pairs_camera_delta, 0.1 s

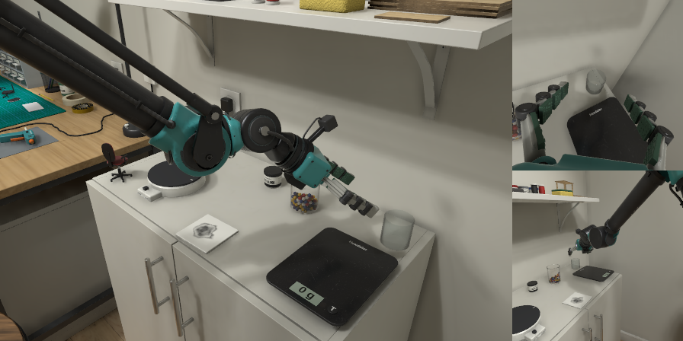R 201 46 756, 80 44 40, 16 48 -86, 104. Camera 540, -1 -88 -48

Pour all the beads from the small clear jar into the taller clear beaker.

position x=-6 y=-8 z=-6 rotation rx=+0.1 ry=+0.1 rz=-0.2 grip=+11
